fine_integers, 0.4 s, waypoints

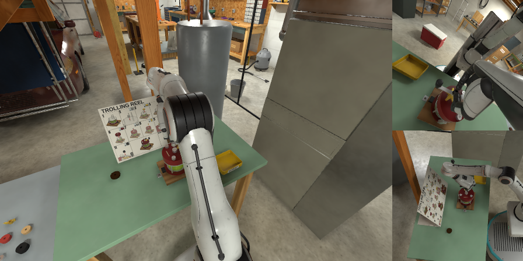R 532 -151 184, -4 -1 -100, -99 12 4, 1, tips 23 49 155, 26 80 157, 9 63 90, -14 61 80, -31 59 73. Base. Camera 13 108 722, 64 -43 -63, -56 -83 0
53233,-15057,18366,20585,-23284,-300,99,2347,4935,15494,2574,7983,15725,924,6344,8977,-1400,6114,7972,-3113,5914,7255,0,0,0

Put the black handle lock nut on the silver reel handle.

53581,-15133,18275,11655,-29014,-703,52,2528,5850,15060,2709,7245,15342,920,6349,8973,-1415,6142,7922,-3060,5912,7265,7,-13,-5
